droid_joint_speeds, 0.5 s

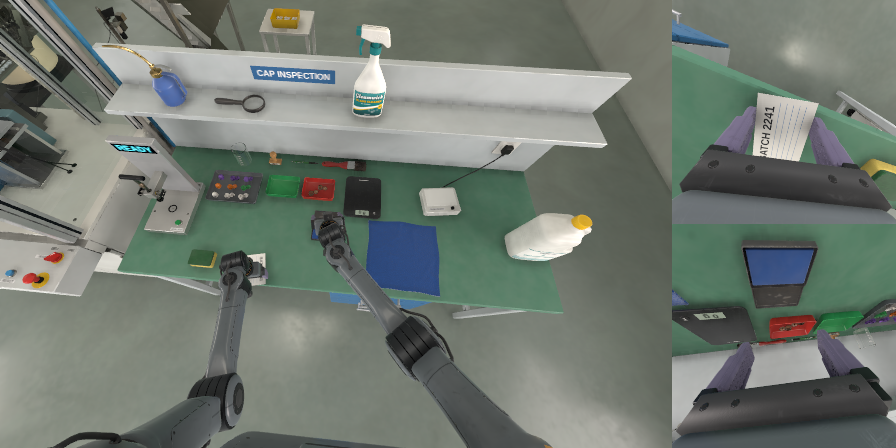R joints 26 -11 -42 47 14 -36 22, 618 77 150, 66 17 -73, -22 97 3, 89. L joints -1 -2 15 76 7 -73 -10, 393 342 34, 2 1 -100, -21 98 1, 76. Torso joints 716. Base. Camera 220 5 977, 41 4 -91, 9 -100 0

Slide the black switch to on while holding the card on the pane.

[0.00, 0.00, 0.00, 0.00, 0.00, 0.00, 0.00, 0.05, 0.22, 0.22, -0.31, -0.07, -0.32, 0.21, -0.34, 0.23, 0.000, 0.000, 0.000, 0.000]
